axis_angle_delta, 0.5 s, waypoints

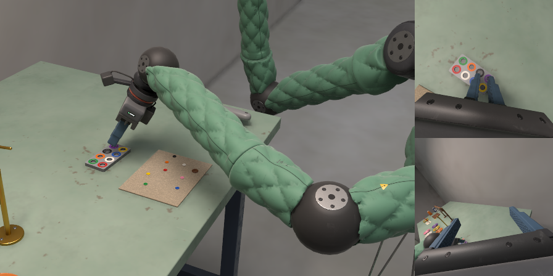R 540 -687 366, 98 -9 -18, -12 -98 -16, 110. L 798 -406 42, 42 -24 -88, -50 -87 0, 18. Camera 1101 670 683, -39 -77 -50, -90 42 5

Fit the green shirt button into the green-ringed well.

right position: -0.1 0.2 0.1; rotation: -0.87 -0.40 -0.28 0.1
left position: -1.4 12.9 0.4; rotation: 0.12 0.33 -0.94 4.5
